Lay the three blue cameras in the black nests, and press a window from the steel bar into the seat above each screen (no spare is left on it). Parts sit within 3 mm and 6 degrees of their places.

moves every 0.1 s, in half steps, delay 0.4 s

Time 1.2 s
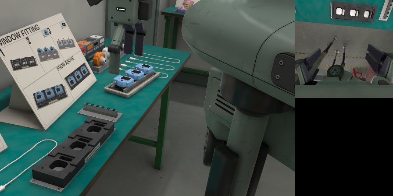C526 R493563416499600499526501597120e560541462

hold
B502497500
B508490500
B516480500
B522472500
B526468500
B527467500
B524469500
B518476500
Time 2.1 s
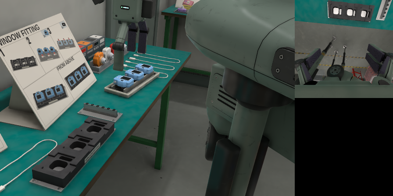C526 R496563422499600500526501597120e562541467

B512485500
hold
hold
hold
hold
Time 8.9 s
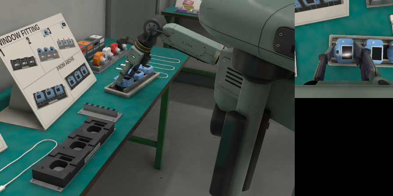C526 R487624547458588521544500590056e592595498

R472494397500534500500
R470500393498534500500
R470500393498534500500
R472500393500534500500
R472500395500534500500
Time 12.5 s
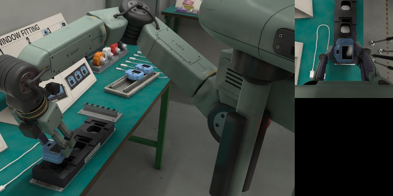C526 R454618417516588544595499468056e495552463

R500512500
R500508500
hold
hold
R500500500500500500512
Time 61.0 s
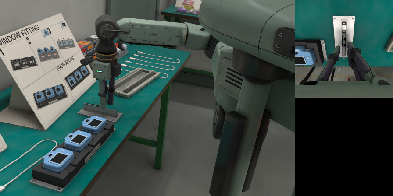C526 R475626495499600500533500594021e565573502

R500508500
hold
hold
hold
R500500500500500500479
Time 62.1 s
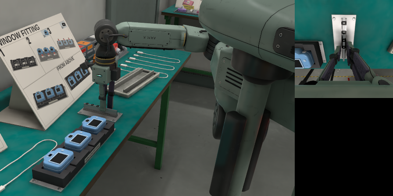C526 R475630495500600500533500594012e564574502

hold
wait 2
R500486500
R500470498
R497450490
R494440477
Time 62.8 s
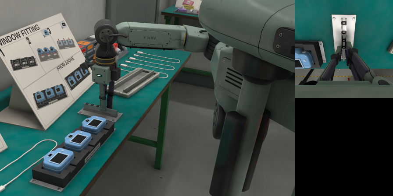C526 R475630495500600500533500594011e564574502

R484450449
R476476420
R469492405
R468498403
R470500403
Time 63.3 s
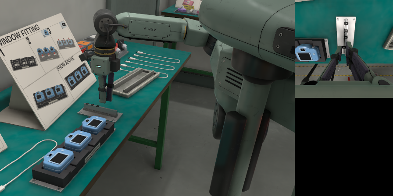C526 R474620492500600501533499594011e563569501

R472500403498500502500
R472500403e439492487
R472500403e433494485
R470500403
R470500401
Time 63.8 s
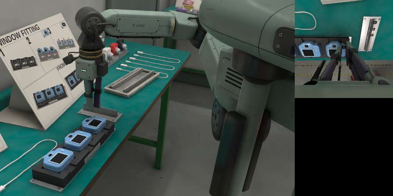C526 R467617468501600501533499594011e550563499

R470500401
R470500403
R471500409e429496462
R474502420e430524470
R484516445e447536484
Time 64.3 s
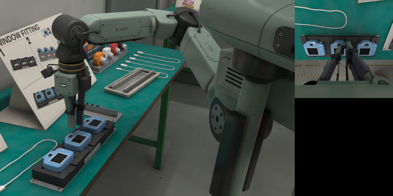C526 R459616441500600500533500594011e531560493

R492530471
R497530490
R498520498
R500508500
hold
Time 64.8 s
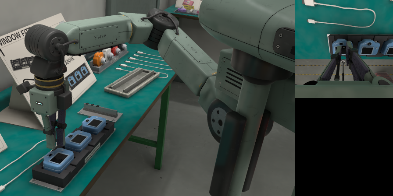C526 R452617420500600500533500594011e512562485

hold
hold
hold
hold
hold
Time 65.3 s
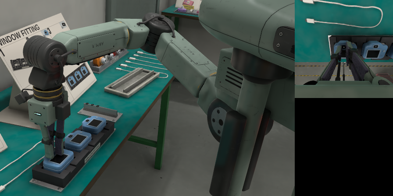C526 R451622417500600500533500594011e511564485

R500500500500500500510
R500500500500500500506
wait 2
R498498500502500502509
R498490502504500506500
R496488502505500514500
R490490503508500525500
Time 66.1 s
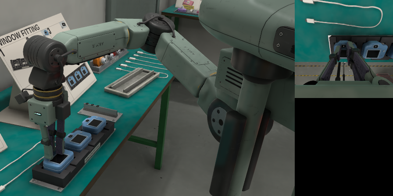C526 R451622417500600500533500594017e511564485

R488494505510500529500
R488494505512500531500e519494510
R488492505512500531500e511512511
R490492503510500529500e507518511
R492496503508500523500
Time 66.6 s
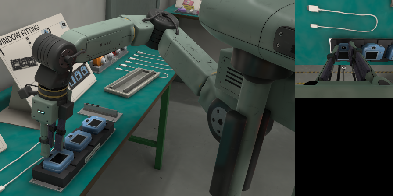C526 R450620418486599505533500594026e514561485

R494498502505500516500
R496498502503500508500
hold
hold
hold
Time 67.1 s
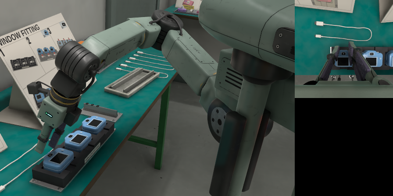C526 R447619419462592514533500594026e517562487

hold
hold
hold
hold
R500500500500500500474
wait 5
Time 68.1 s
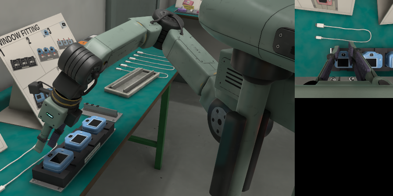C526 R447619419460591515533500594025e517561488

R498502498
R498506494
R498512494
R498514496
R498514498
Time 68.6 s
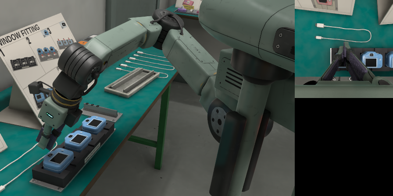C526 R447619419460591515533500594000e517561488

R500516498
R500516500
R500520500
R500524500
hold
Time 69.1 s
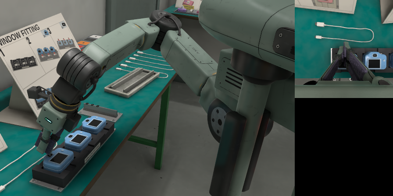C526 R446621418460591515533500594000e516562487

hold
hold
R500524500498500500500
hold
hold
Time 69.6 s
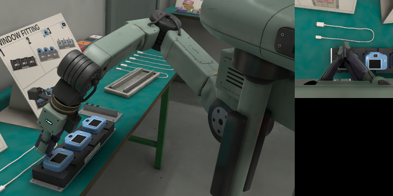C526 R446622418460590515533499594000e515562487

R500508500
R502490500
R516458499
R532428499500500500540
R550422498500500500540
R558430499500500500540
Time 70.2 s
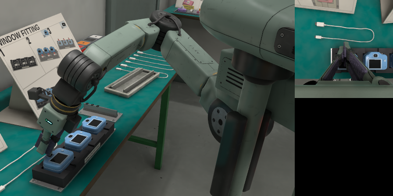C526 R446622418460590515533499594000e515562487

R558436499500500500540
R552444498500500500540e528482504
R538462499500502498540
R522478500500500498537
R510490499
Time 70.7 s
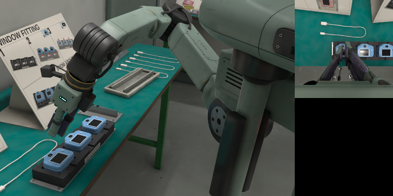C526 R454607417460590514533500594006e523555488

hold
R500500500
hold
hold
hold
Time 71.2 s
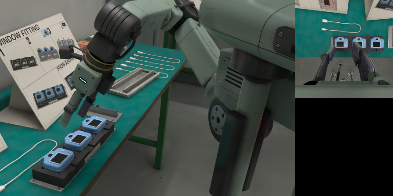C526 R465596417459590514533500594050e528552489

hold
hold
hold
hold
hold
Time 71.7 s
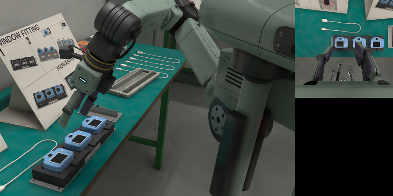C526 R465596417460590514533500594064e528552489

hold
hold
hold
hold
hold
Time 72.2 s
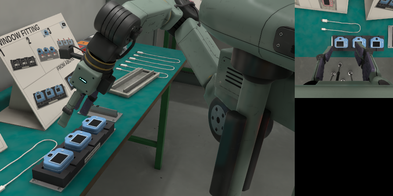C526 R465596417460590514533500594064e528552489

done
